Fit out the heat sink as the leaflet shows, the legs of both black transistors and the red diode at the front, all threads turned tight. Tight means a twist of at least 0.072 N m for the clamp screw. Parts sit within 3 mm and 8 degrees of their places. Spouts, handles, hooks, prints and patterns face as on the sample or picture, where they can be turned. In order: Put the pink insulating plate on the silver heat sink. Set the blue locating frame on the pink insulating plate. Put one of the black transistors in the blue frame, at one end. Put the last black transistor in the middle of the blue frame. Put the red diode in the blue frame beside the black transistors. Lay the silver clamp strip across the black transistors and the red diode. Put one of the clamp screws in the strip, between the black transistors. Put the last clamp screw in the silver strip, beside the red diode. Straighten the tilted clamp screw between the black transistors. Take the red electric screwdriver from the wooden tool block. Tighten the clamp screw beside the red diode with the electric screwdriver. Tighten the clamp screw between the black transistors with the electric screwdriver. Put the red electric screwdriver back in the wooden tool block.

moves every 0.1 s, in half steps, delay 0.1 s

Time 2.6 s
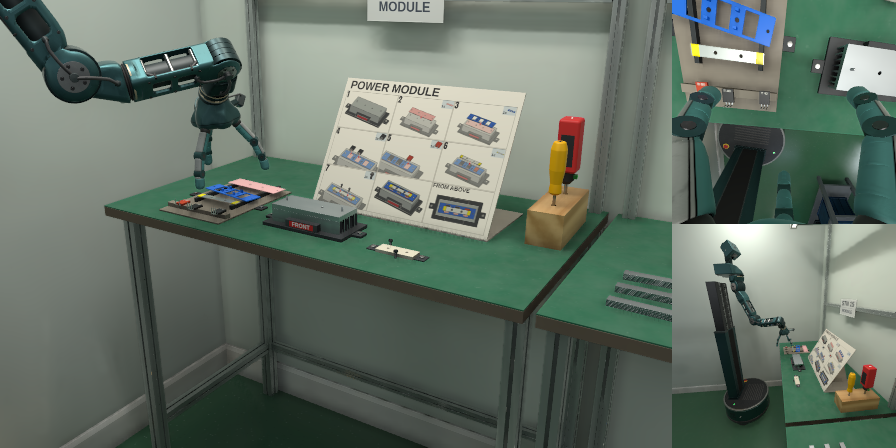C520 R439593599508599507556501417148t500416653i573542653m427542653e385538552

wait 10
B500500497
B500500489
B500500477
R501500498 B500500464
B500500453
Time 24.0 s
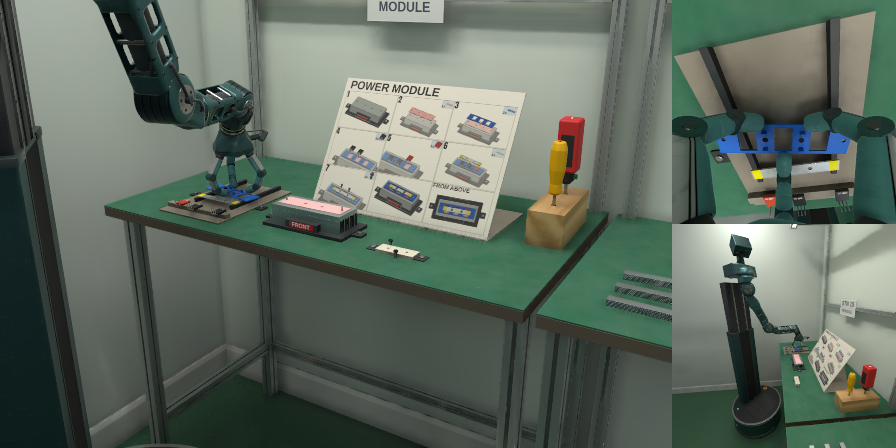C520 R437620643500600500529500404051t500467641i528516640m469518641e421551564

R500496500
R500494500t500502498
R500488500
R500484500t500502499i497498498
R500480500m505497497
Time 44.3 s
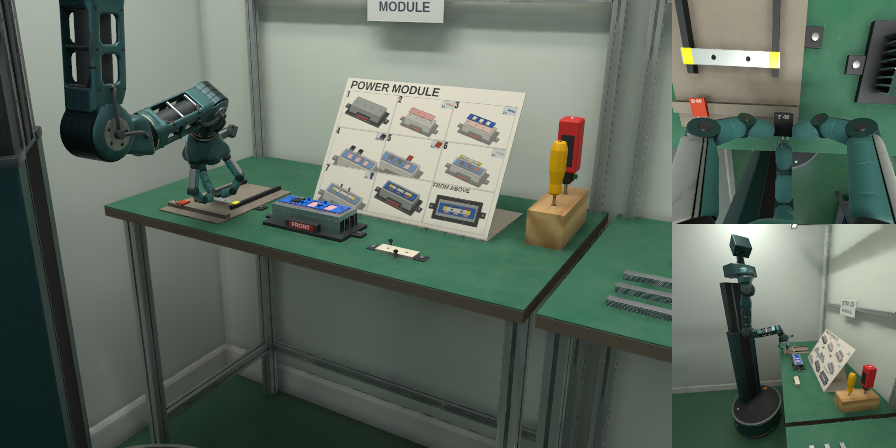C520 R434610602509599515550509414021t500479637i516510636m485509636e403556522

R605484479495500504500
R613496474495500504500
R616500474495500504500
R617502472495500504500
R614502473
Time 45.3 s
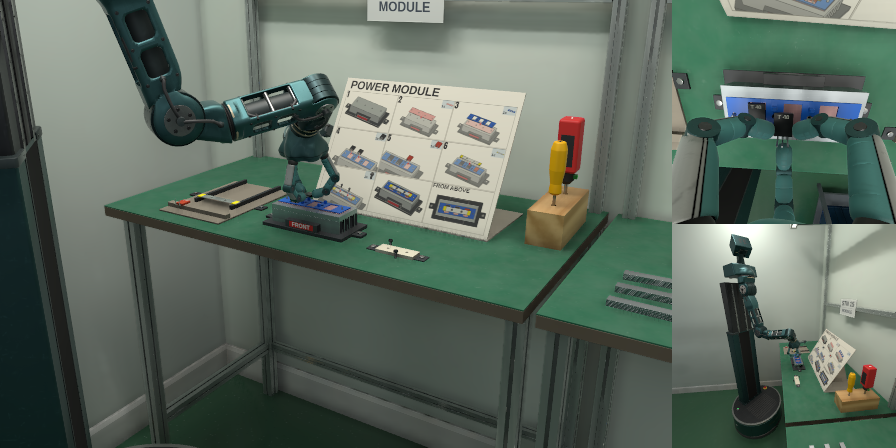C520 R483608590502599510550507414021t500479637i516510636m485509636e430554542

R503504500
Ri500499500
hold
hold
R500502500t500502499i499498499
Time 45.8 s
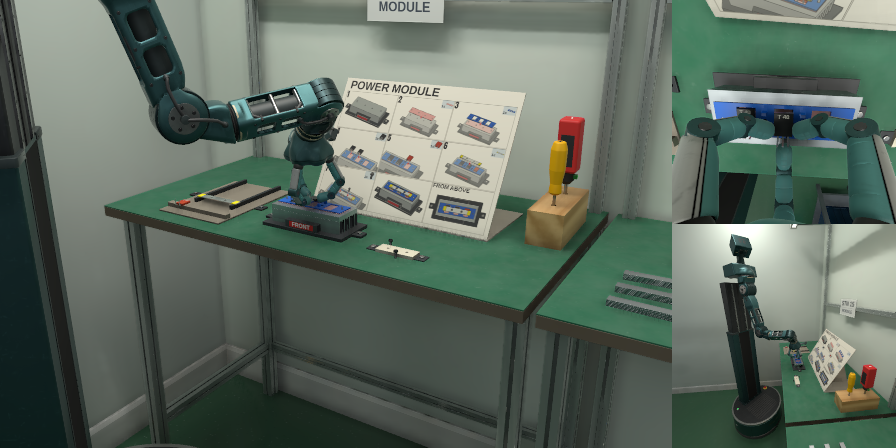C520 R485610590503600509550507414021t500480636i517510637m485509636e432554542

R498506499i499498499
R498510499i499498499
R500510500t500501500i499498499
R500506500i499498499
R502502501i499498499
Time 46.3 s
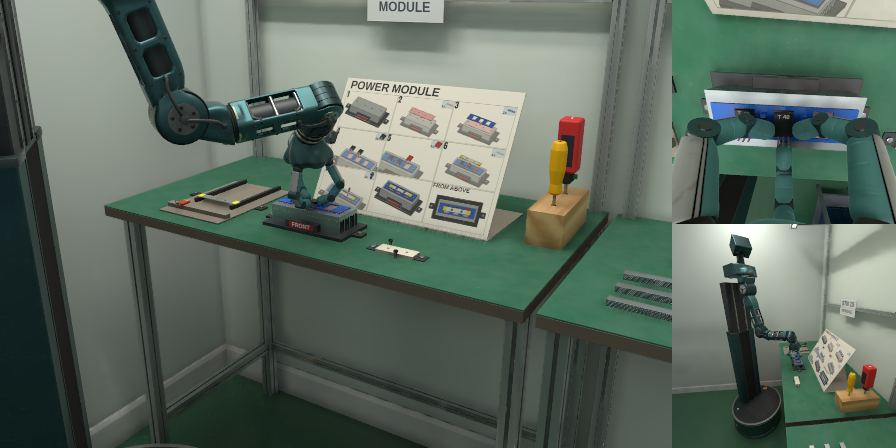C520 R485611590503600509550507414021t500480636i517510637m485509636e431554542

R500502503
hold
R500502503
hold
hold
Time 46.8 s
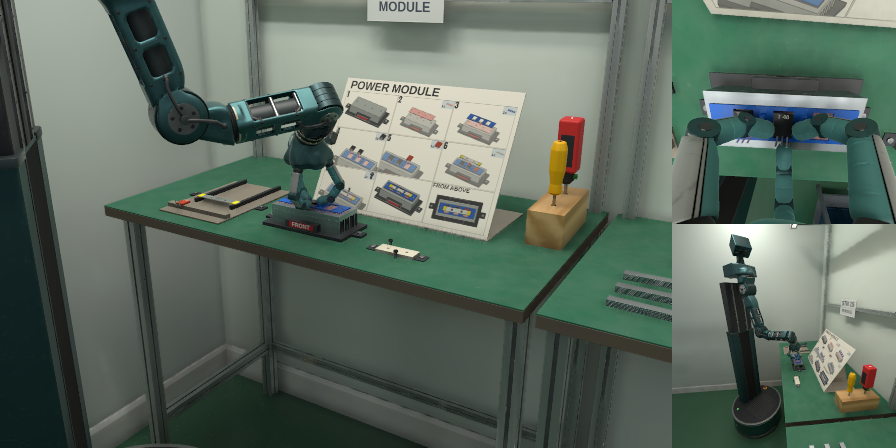C520 R485612590503600509550507413021t500479637i516509636m485509636e431554542

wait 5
Rt500501499i500499500
R500500503t500499500
R500496503i501501500m499501500
R500494503t500498500i502501500m498501500
R502488501t500498500i503502500m497502500
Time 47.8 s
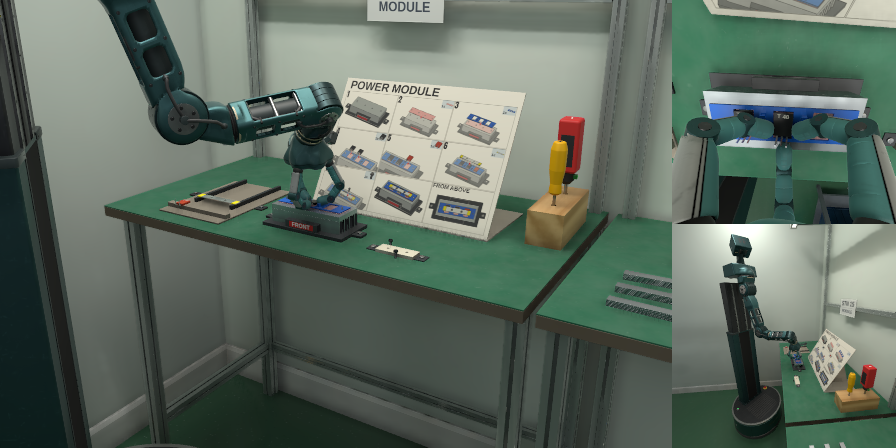C520 R485612590503600509550507413021t500479637i516509636m485509636e431554542

R500482500m497502500
R492470501
R479464505502500501500t500501499
R461470514507500497500
R442480520515500493500
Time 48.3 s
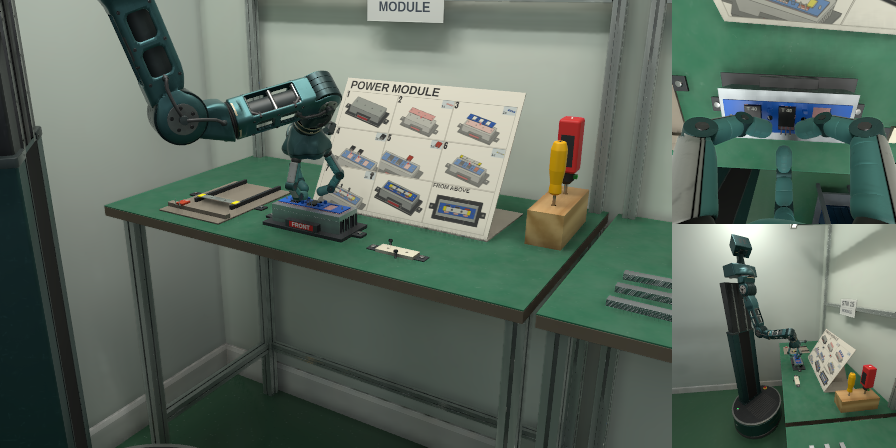C520 R483606591503599510550507414027t500477637i519511636m482511636e430554542

R422492524524500487500
R413498527529500483500
R402506532531498483500
R396508537531498483500
R392510536530500485500
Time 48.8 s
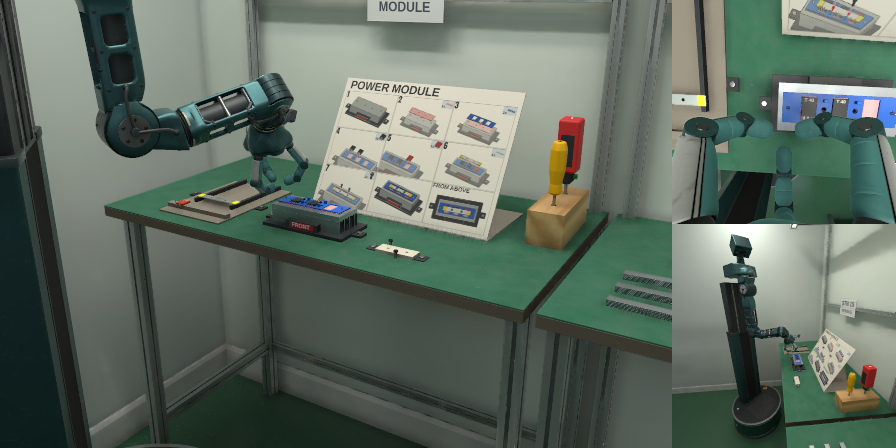C520 R464603598514595529551518416027t500478636i519511636m481511636e409557533

R392508536524500487500
R393508538504498498500
R396506540485498507500
R396506544476498513500
R396508544474500513500
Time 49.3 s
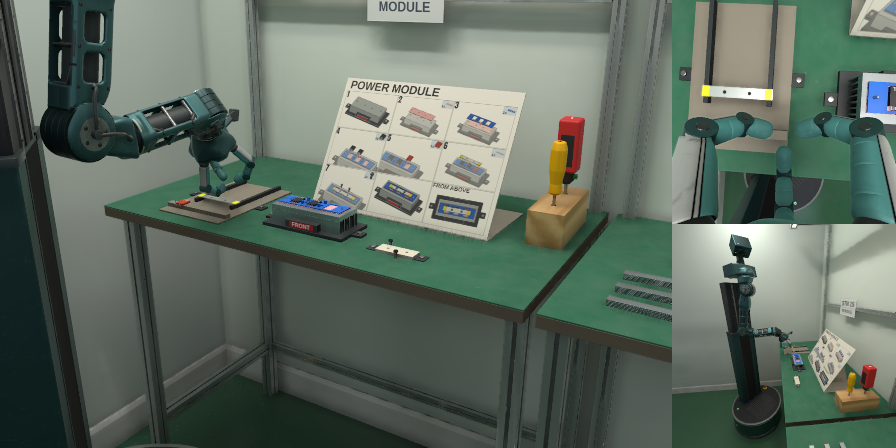C520 R437605608519591538553523419027t500478636i519511636m481511636e399555517

R400510542471500514500
R409514536472498515500
R423528529480498511500
R439540521490500508500
R465540512
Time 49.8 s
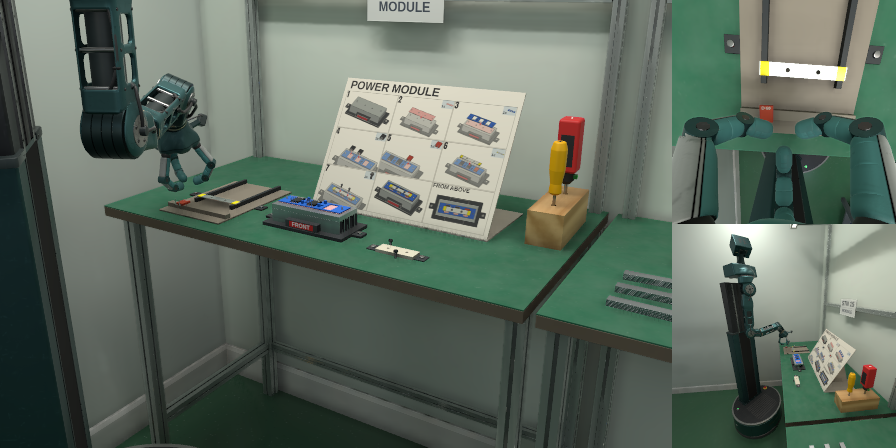C520 R413609617510598517552509415027t500478636i519511636m481511636e409557527

R488530504499500502500
R497516500
hold
R500500500
hold
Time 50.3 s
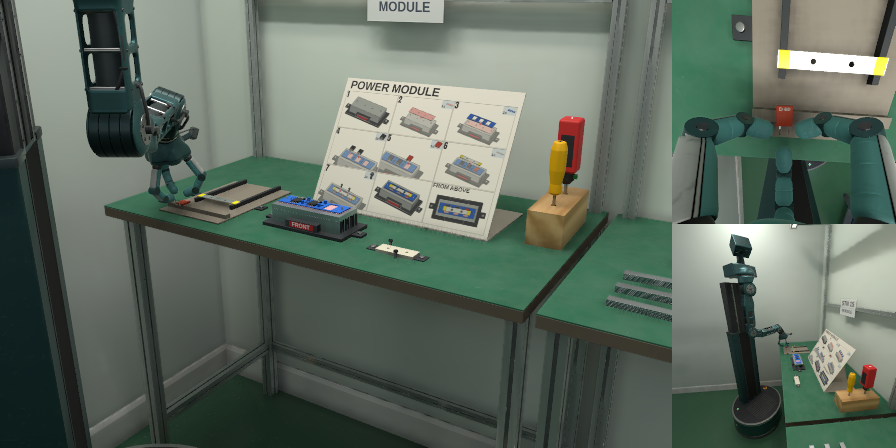C520 R408616619508599515552508415027t500478636i519511636m481511636e410557529

hold
R502506501500502500500
R502512501500504500500
R500518503
R500520503500502500500
R500518500
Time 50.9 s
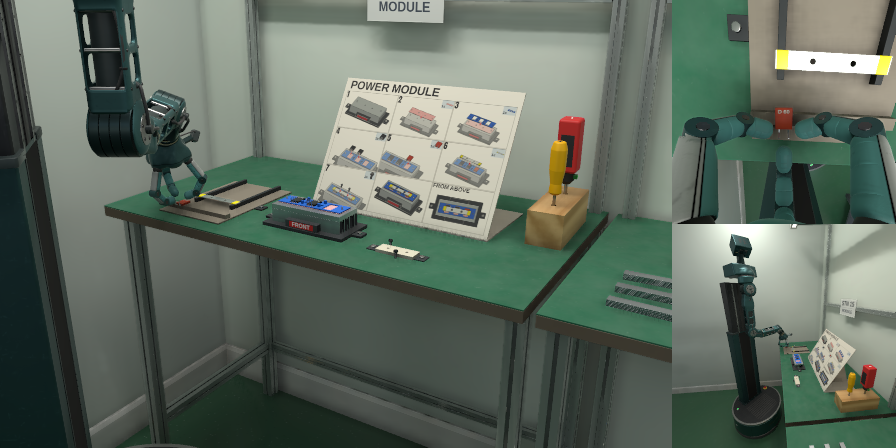C520 R409618619509599515551508414027t500478636i519511636m481511636e410557530

R500512500
R500506500
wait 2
Rt500503500i498499500m502499500
Rt500505500i496498500m504498500
hold
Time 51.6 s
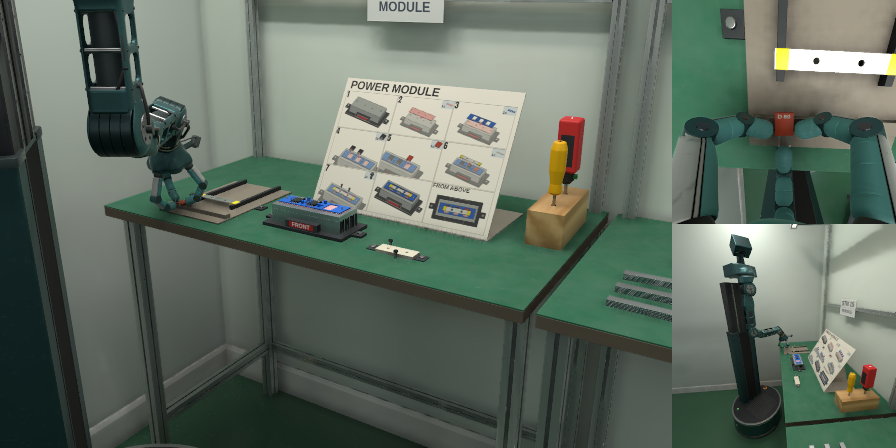C520 R409620619509599515550508414026t500478636i519511636m482511636e410557530

Rt500501500i498499500m501499500
Rt500499499i499499499
hold
Rt500501499i498499499m501500500
hold
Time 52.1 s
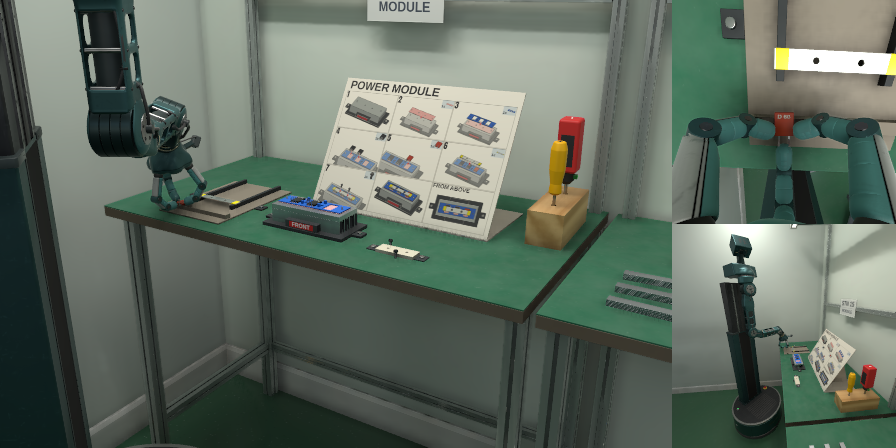C520 R409620619509599515550508414022t500480636i517510636m484509636e410557530

hold
R500498500
R500494500
R500488500
R500482500
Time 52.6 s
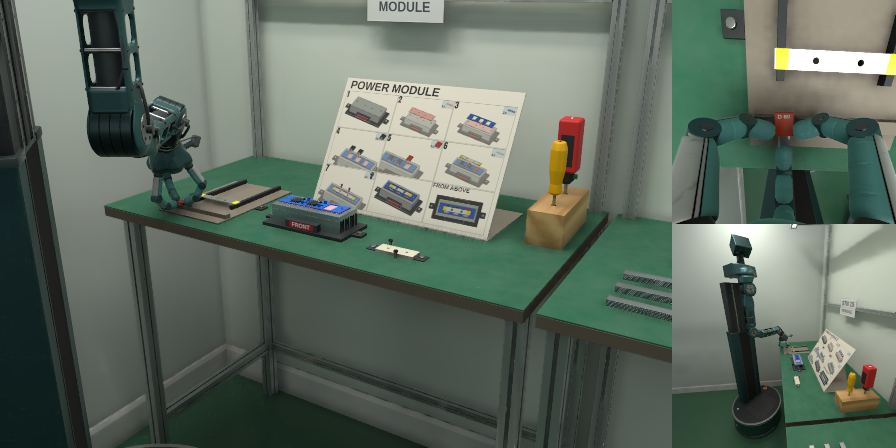C520 R409620619509599515550508414021t500480636i517510637m485509636e410557530

R500480500
R500480500
R500482500
R500488500
R500494500
